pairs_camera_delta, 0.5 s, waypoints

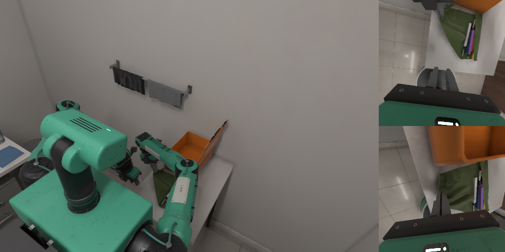R -200 257 1300, 23 87 44, 85 4 -53, 2. L -266 271 1082, 13 68 72, 87 26 -41, 20. Base. Camera 1063, 10 -79 -61

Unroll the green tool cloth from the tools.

R: position x=-6 y=+13 z=+21 rotation rx=+2.3 ry=-1.8 rz=+2.8 grip=+8 | L: position x=+0 y=+0 z=+0 | base forward=+0 left=+0 turn_left=+0.0
